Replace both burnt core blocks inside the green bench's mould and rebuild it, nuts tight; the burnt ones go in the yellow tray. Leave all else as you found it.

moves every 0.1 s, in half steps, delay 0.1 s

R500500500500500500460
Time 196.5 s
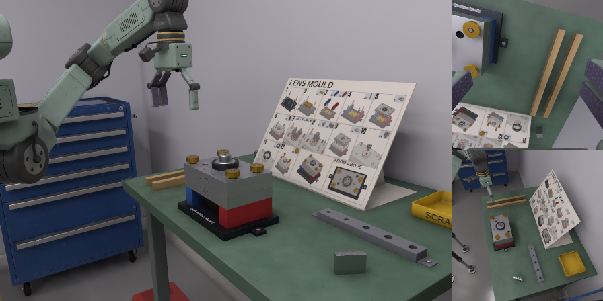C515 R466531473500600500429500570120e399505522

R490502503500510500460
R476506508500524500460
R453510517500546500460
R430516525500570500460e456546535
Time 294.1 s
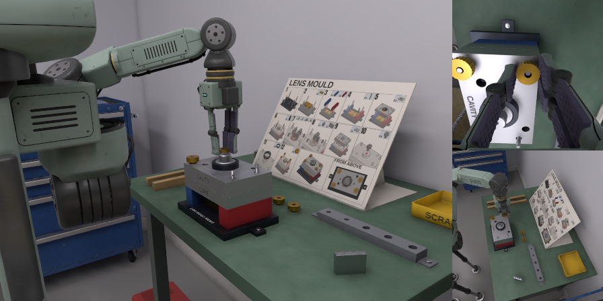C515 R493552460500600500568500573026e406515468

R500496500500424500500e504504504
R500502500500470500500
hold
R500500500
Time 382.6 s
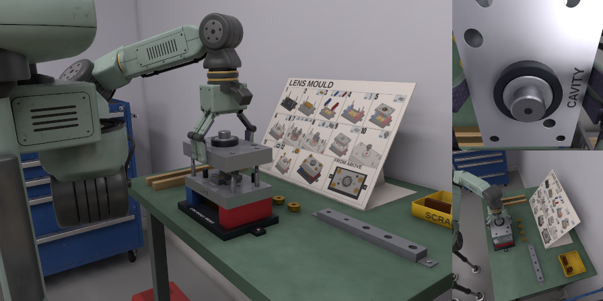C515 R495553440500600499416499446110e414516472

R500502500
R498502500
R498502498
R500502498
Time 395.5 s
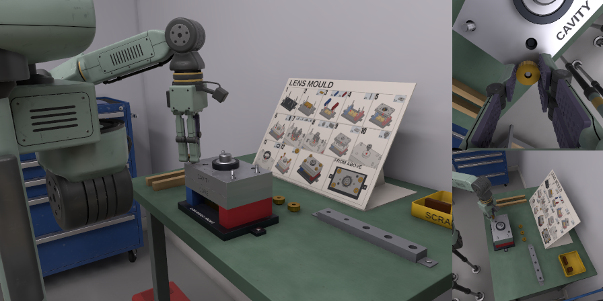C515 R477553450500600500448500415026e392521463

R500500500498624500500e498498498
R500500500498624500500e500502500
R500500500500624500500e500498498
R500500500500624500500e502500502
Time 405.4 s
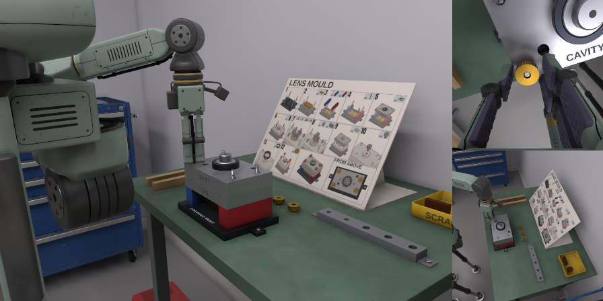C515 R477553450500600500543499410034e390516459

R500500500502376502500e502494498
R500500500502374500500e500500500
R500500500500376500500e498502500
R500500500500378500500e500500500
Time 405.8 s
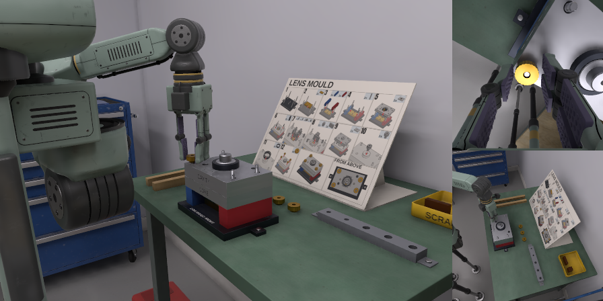C515 R477553450500600500597500477034e390515458

R500500500500394500489e502506504
R500500500500442500500
R500500500500480500500
hold
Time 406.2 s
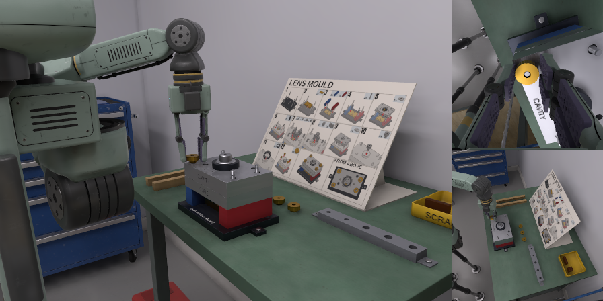C515 R477553450500600500597500526027e390516458

R502500502500500500494
hold
R502500500500520500500
R502500500500566500500
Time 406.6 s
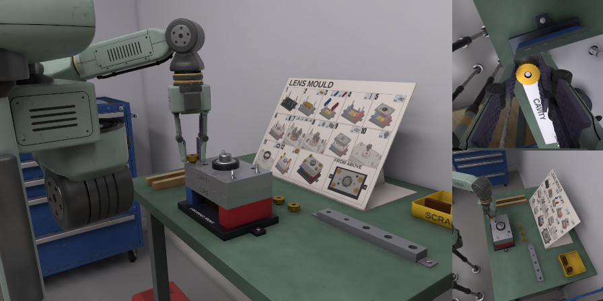C515 R477553450500600500598500522026e390516459

R502500500500606500500e514534529
R502500500500626498500e509518513
R502500500500626498500e500502500
R502500500498628500500e502502502
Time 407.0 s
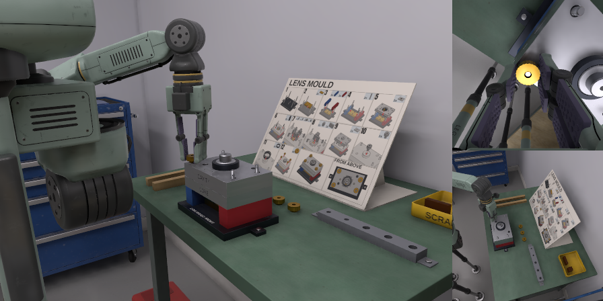C515 R476554450500600501583501444026e392521463

R502500500498626500500e500500500
R502500500498628498500e500504502
R502500500498626498500e498500500
R502500500498628498500e500504502
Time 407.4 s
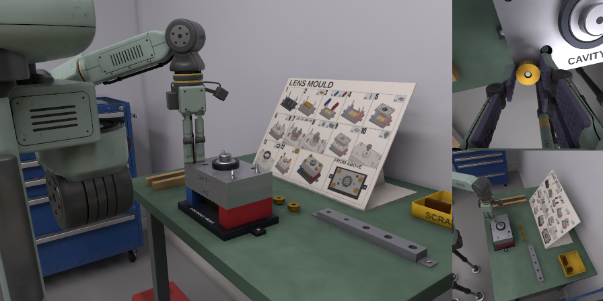C515 R477554450500600500509500400026e392521463

R502500500498628500500e500496498
R502500500498626500500e502502502
R502500498498628500500e500498500
R502500500498626500500e500502502
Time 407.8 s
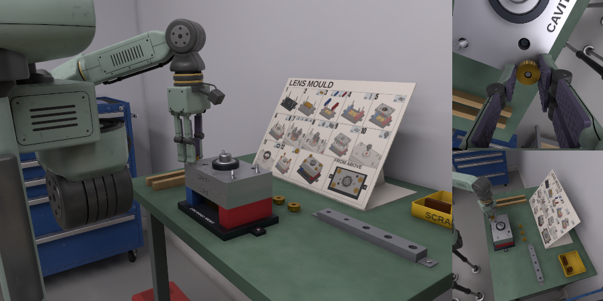C515 R477554450500600500426500432026e392521463

R502500500498624500500e502506506
R500500500498626500500e502506504
R500500500498626500500e500502502
R500500500500624500500e500500500
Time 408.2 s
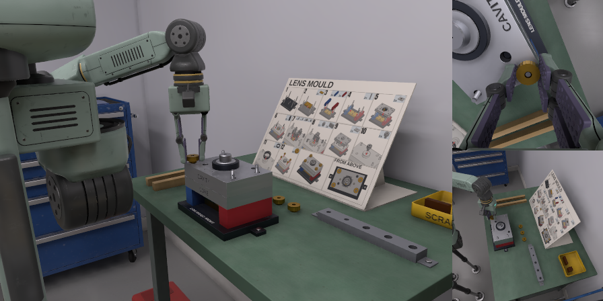C515 R477554450500600500401500515026e393522464

R500500500500626500500e500500500
R500500500500624500500e500498498
R500500500500626500500e500502502
R500500500498624500500e516532525
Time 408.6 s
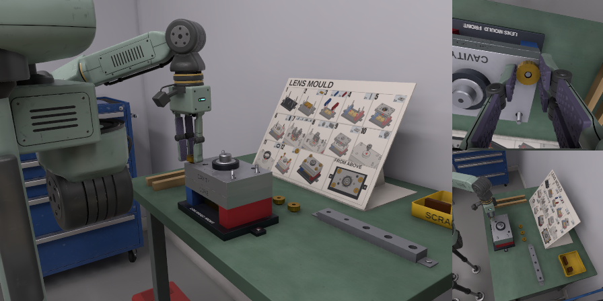C515 R477554450500600500451500587026e393522464

R500500500498606500500
R500500502498562500500
hold
hold
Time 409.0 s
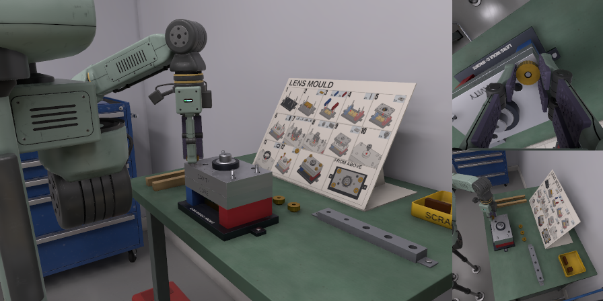C515 R477554450499600500498500600026e397529469

R500500502500498498510
R500500500500498498508
hold
R500500500
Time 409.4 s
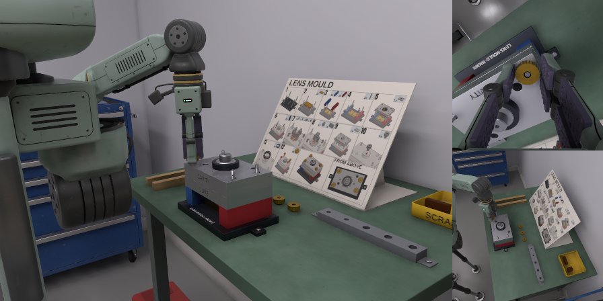C515 R477554450500600500498500600034e397530469

R500500500500496500500
R500500500500460500500e484466477
R500500500500412500500
R500498500500382500500e463418438
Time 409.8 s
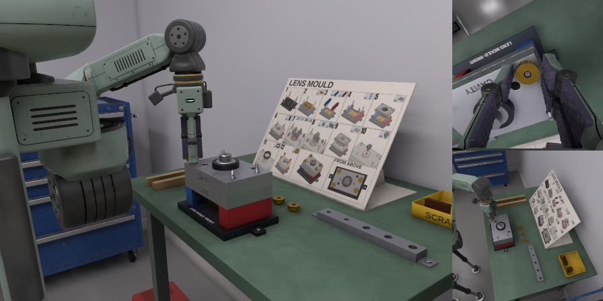C515 R477554450500600500469500595034e393524465

R500498500500374500500e472436450
R500500500500378500500e490474479
R500500500500374500500e498494494
R500500500500378500500e500504502
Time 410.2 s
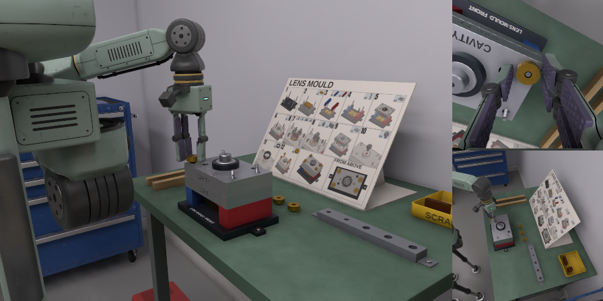C515 R477554450500600500406500534034e390515458

R500500500500376500500e500504502
R500500500500374500500e500504502
R500500500502374500500e500500500
R500500500502374500500e500500500
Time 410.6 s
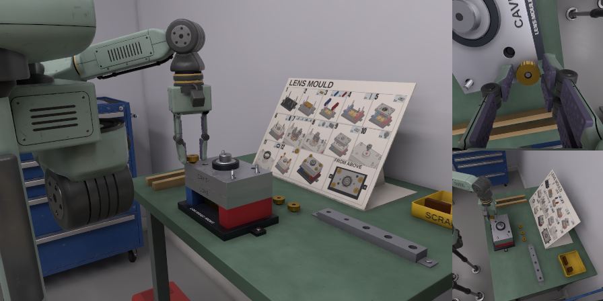C515 R477554450500600500415500448034e390516459

R500500500500376500500e500498498
R500500500500376500500e500502500
R500500500500376500500e500500500
R500500500500374500500e500502502
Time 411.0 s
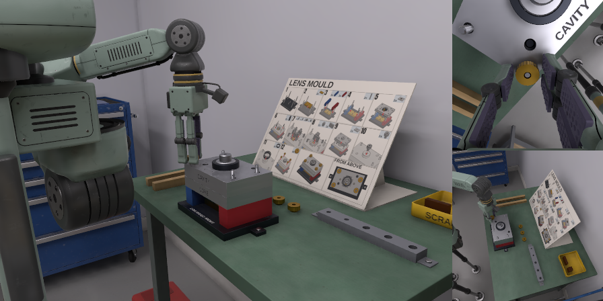C515 R477554450500600500488500401034e390515458

R500500500500376500500e500500500
R500500500500378500500e500502500
R500500500500376500500e500498498
R500500500500376502500e500500502
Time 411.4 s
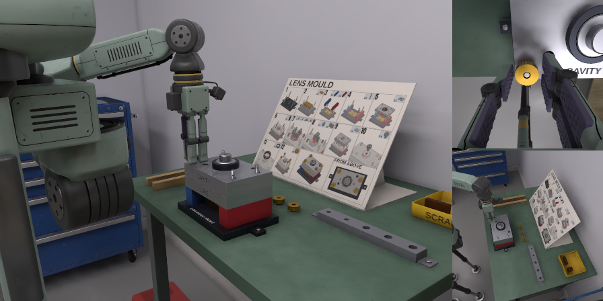C515 R477554450500600500571500429034e390515458

R500500500500376502500e502498500
R500500500502378500500e500500500
R500500500502380500489e500500500
R500500500500416500500e500502502
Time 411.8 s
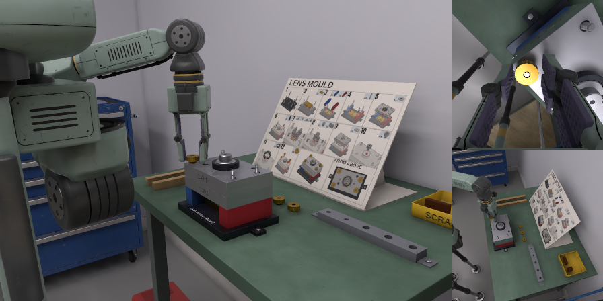C515 R477554450500600500600500509032e390515458

R500500500500462500500
hold
R502500500500500500494
hold
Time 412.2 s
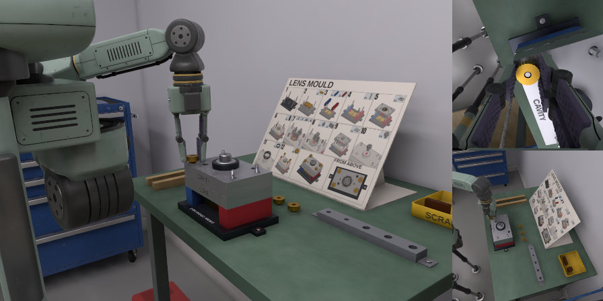C515 R477554450500600500596500526026e390515458

R502500500500504500500
R502500500500542500500
R502500500498590500500e517542535
R502500500498618500500e514534527
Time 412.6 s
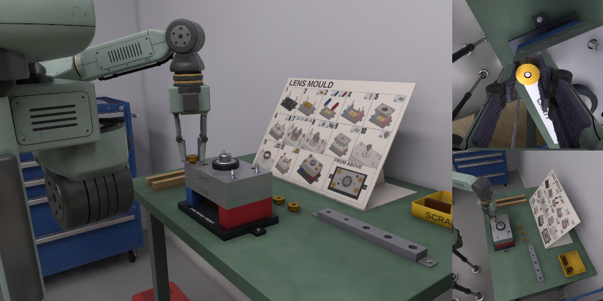C515 R477554450500600500600500497026e391519462

R502500500498628500500e505508508
R502500500500626498500e500504502
R502500500500626498500e498500498
R502500500498626498500e500502500
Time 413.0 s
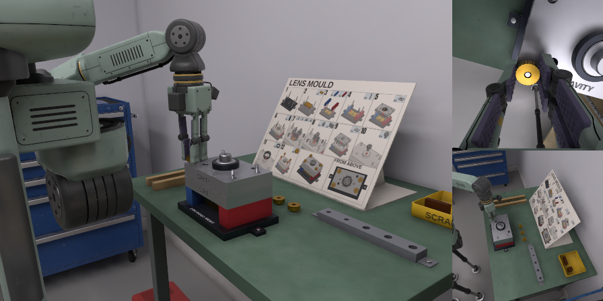C515 R477554450500600500560501420026e392521463

R502500500498626500500e500496498
R502500500498626500500e500502502
R502500500498626498500e498502500
R502500500498624498500e500504502
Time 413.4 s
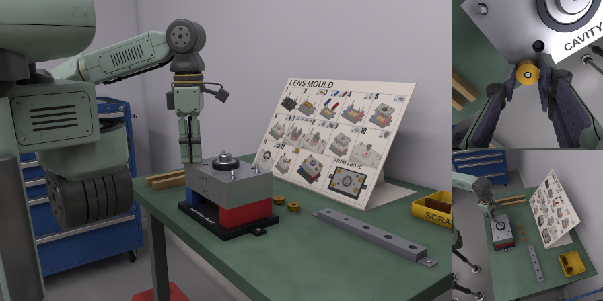C515 R477554450500600500475500403026e392521463

R502500500498628498500e498498498
R502500500500626500500e500502502
R502500500500624500500e504506506
R502500500500624500500e502502502
